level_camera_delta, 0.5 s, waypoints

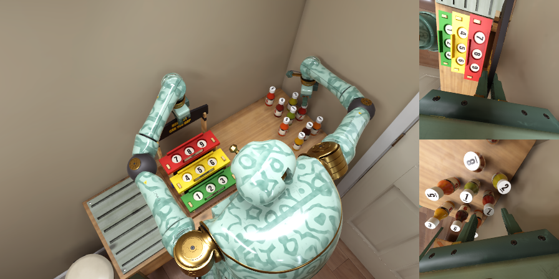R 432 1249 927, 13 99 -5, 26 1 97, 53. L -129 1079 700, 0 100 0, -56 0 83, 9. Base. Camera 2168, -1 87 49, 100 1 0

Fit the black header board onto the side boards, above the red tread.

R500500500 L500529499500500500491 B500500500
